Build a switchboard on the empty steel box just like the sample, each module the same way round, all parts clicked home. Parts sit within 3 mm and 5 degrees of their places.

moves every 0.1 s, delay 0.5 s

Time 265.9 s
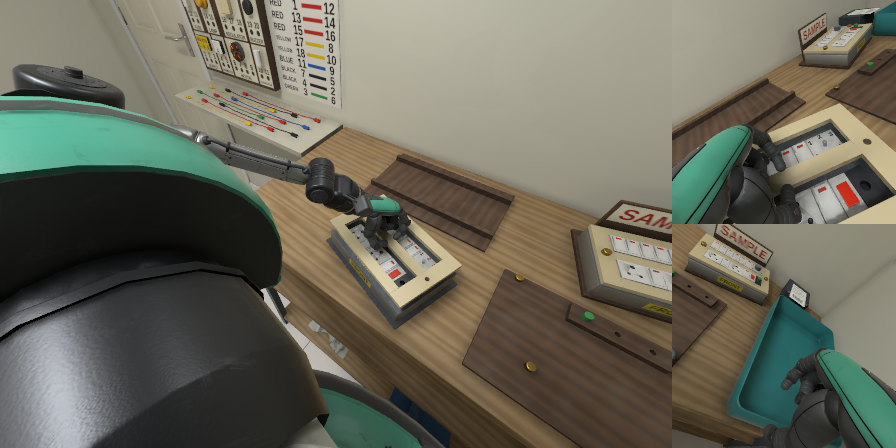C549 R634585199500600499572500569028t515517624i515577625m506544575r490540566l479539560e564481142 L522617334522593472415505448009t518470607i519438609m507455562r489458556l478458551e412536324 E547547

hold
L499501499
hold
L500501499
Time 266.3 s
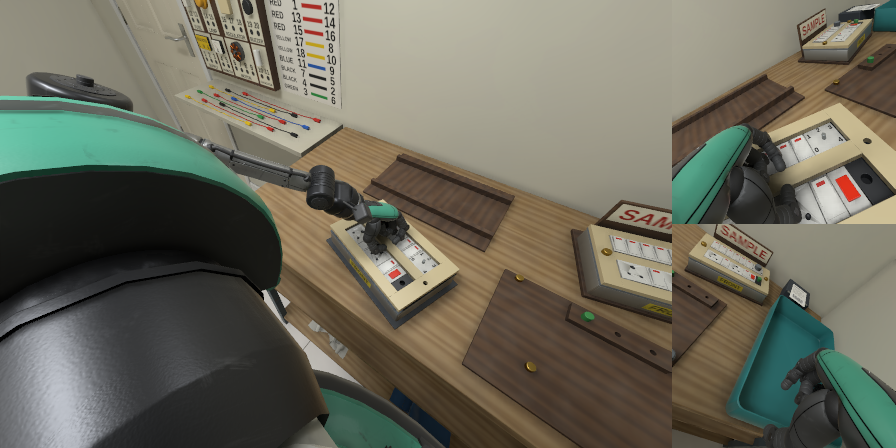C549 R634585199500600499572500569028t515517624i515577625m506544575r490540566l479539560e564481142 L522620334522593472415505448009t518470607i519438609m507455562r489458556l478458551e413538324 E547547

hold
L500501499
hold
hold
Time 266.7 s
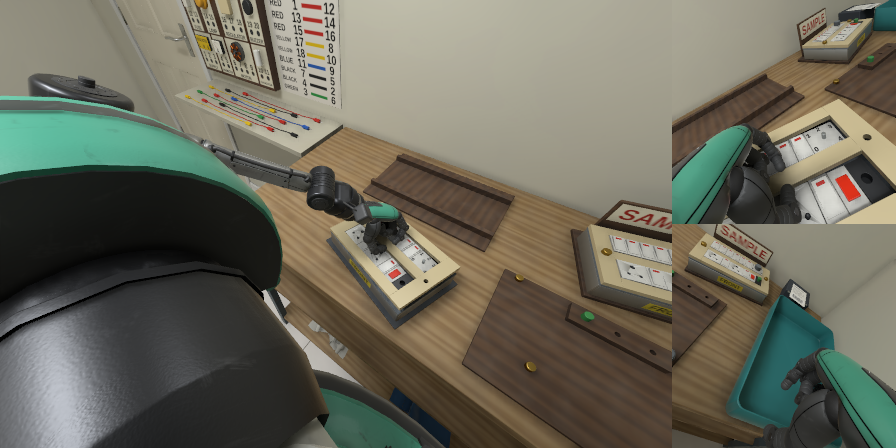C549 R634585199500600499572500569028t515517624i515577625m506544575r490540566l479539560e564481142 L522620335522593472415504448009t518470607i518438609m507455562r490457556l478458551e413538324 E547547

Lt500498499i501505498
Lt500500501i500501500
Lt500501500i500499500
Lt500502500i500498500
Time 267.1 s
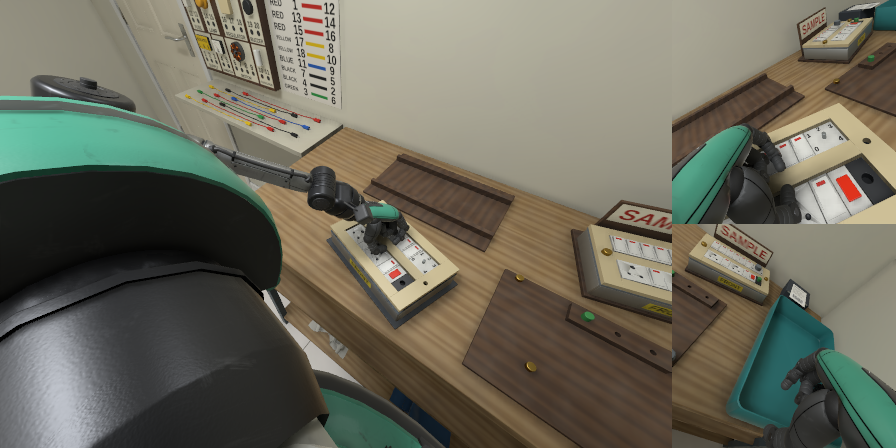C549 R635585199500600499572500569028t515517624i515577625m506544575r490540566l479539560e564481142 L522620335522593472415504448009t518470607i518438609m507455562r490457556l478458551e413538324 E547547

Lt500503500i500497500
Lt500503500i500496500
Lt499509499i499491499m500501504r500502503l501502502
Lt498509499m500502507r500501503l501503503
Lt498509499i499495499m500502508r500502506l500502505
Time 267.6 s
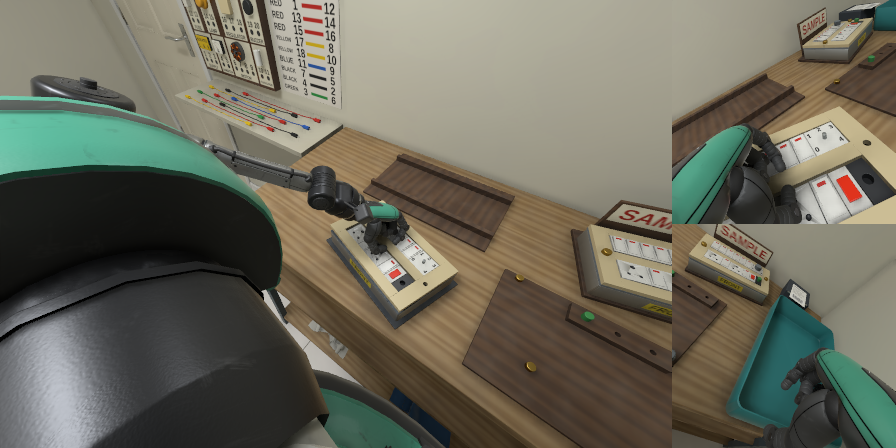C549 R635585199500600499572500569028t515517624i515577625m506544575r490540566l479539560e564481142 L522620335522593472415504448010t518471607i518438609m507455562r490457556l478458551e413538324 E547547

Lm499500506r500500504l500501504
R496500501 L499499498m499499505r500500503
R491501507500501500500 L499496498t500501500r500500502l501500502
R483503516 L499493498t500499500m500500502r500500502l501500502
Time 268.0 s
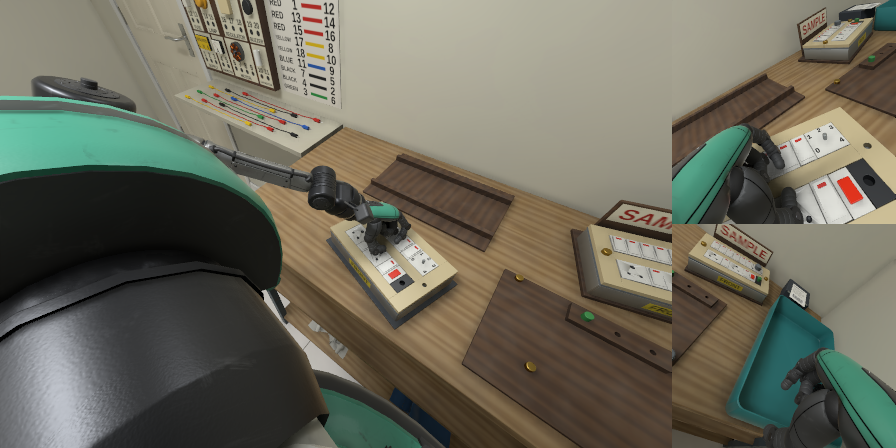C549 R634585199500600499572500569028t515517624i515577625m506544575r490540566l479539560e564481142 L522620335522593472415504448019t518477606i518431608m507456564r490458558l478460552e413538324 E547547

R475505525501501500500 L498492499t500496500r500500502
R473505527501501501500e514485541 L498493499t500496500r500500502l500500502
R478504523501501501500e513492531 L498496499t500496500
R483503517501501500500e513499518 L498498498t500498500r500501501
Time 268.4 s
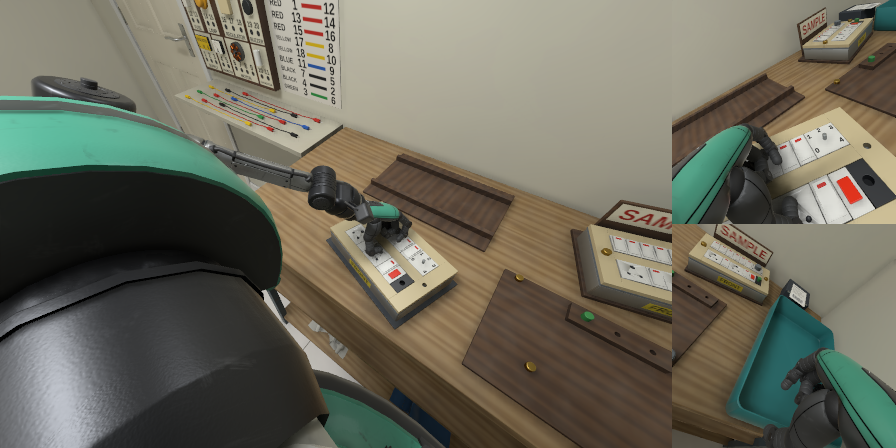C549 R634585200500600499572500569028t515517624i515577625m506544575r490540566l479539560e564480144 L522620335522593472415504448026t517483606i517428608m506456573r490459562l478461557e413538324 E547547

R484503514501501500500e513501513 L499498498r500501501
R483503514e514501514 L499498498
R478504521500501501500e516501518 L498498499
R470506532501502501500e520502523 L497497501
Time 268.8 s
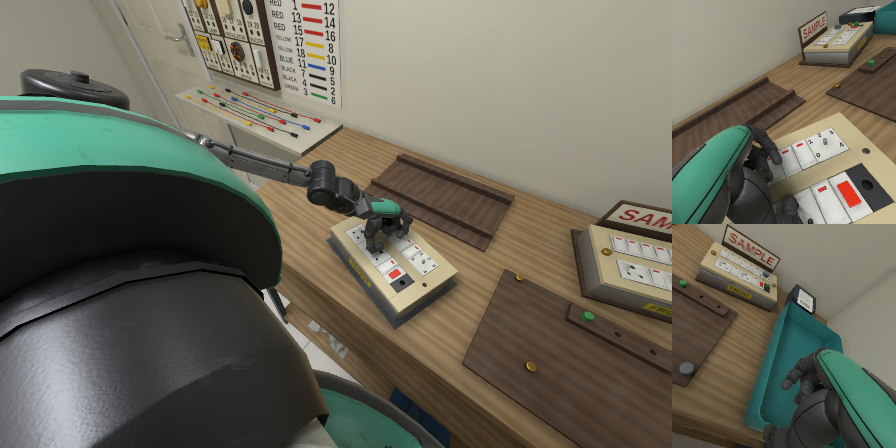C549 R625587210500600500574500568028t515517624i515577625m506544575r490540566l479539560e566473156 L522616335522593472415505448022t516479606i517428608m506457574r490459565l479461559e412536324 E547547

R464508539501502501500e527507525 L497497502501499501500
R472506531e526508522 L497498502
R487503514500501500500e518506515 L497498501
hold
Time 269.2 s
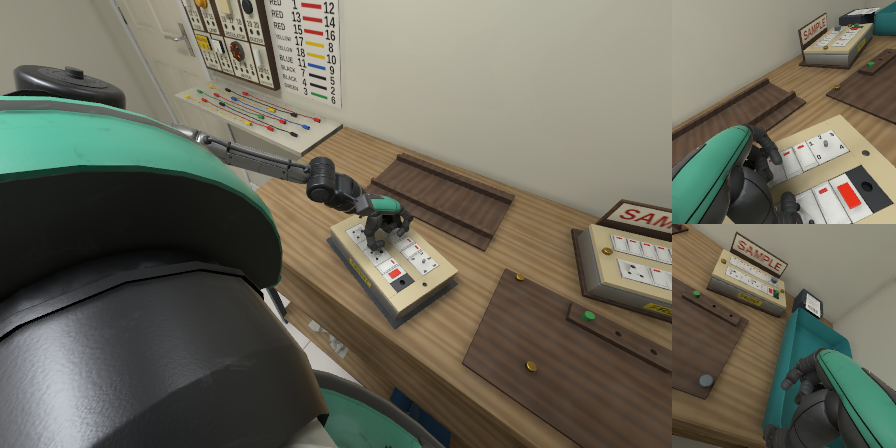C549 R619588216499600501574500567028t515517624i515577625m506544575r490540566l479539560e566473157 L522615335522593472415505448021t516478606i517428608m506457574r490460566l478461560e412535324 E547547

L498500498501500500500
hold
hold
L499501499
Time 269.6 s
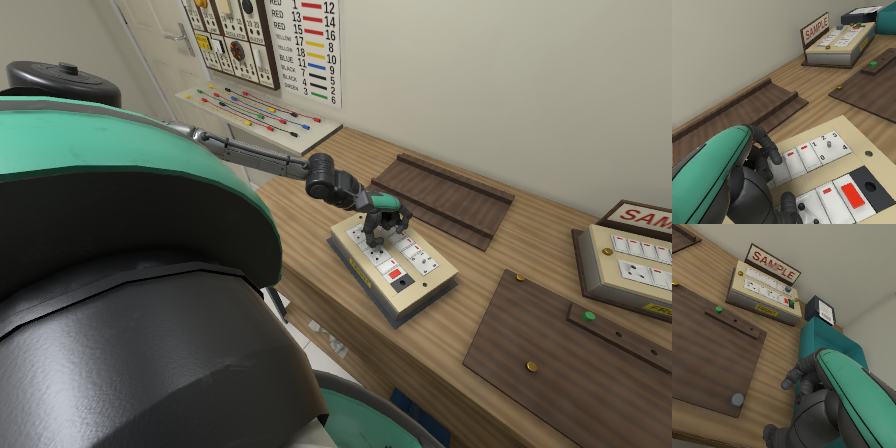C549 R608590231499600501576500565028t515517624i515577625m506544575r490540566l479539560e573475162 L522614336522594473415504447021t516478606i517428608m506457574r490460566l478461560e412534323 E547547

hold
hold
L499501498
hold
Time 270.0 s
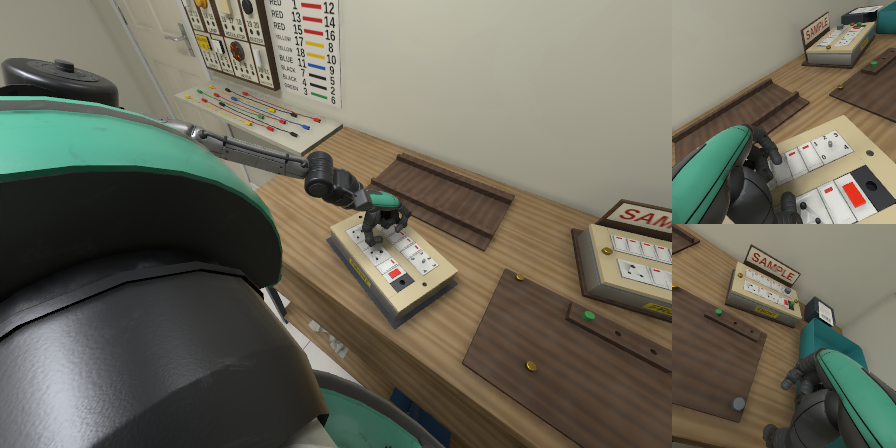C549 R608590232499600502576500564028t515517624i515577625m506544575r490540566l479539560e573475162 L521613336521594473415504447021t516478606i517428608m506457574r490460566l478461560e411533323 E547547

hold
hold
Re509503507
Re512509499 L499501498
Re514514491
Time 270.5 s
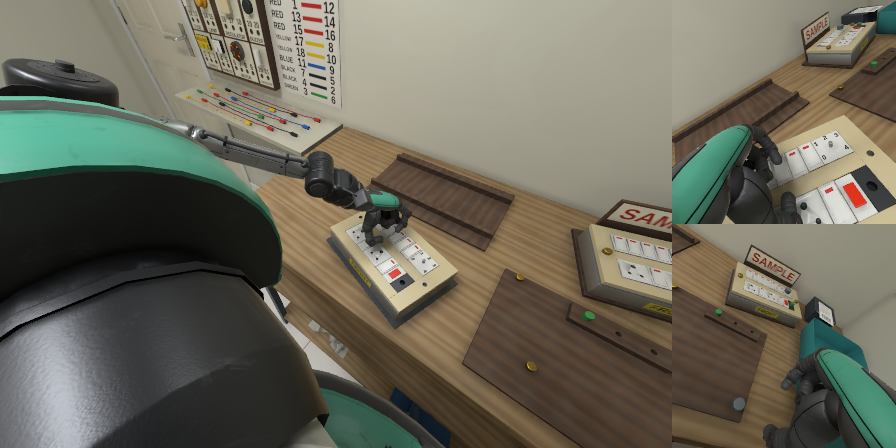C549 R608590232499600502576500564028t515517624i515577625m506544575r490540566l479539560e573475162 L521613336521594473415504447021t516478606i517428608m506457574r490460566l478461560e412534323 E547547

Re514518487
R495502497500499501500e515521486
Re515523485
R496501497e515526484
R497501497499500501500e515530483
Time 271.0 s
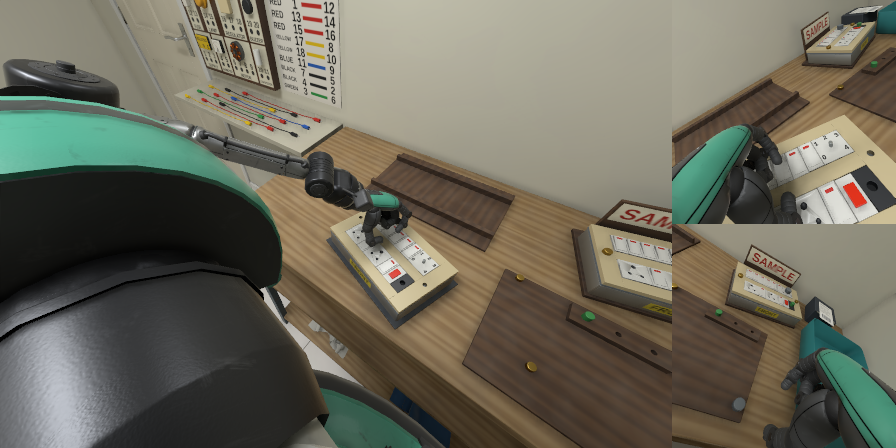C549 R608590232499600502576500564028t515517624i515577625m506544575r490540566l479539560e574476160 L521614336521594473415504447021t516478606i517428608m506457574r490460566l478461560e412534323 E547547

Re515534482
Re514538482
R499500498500499500500e513540482
Re513543484
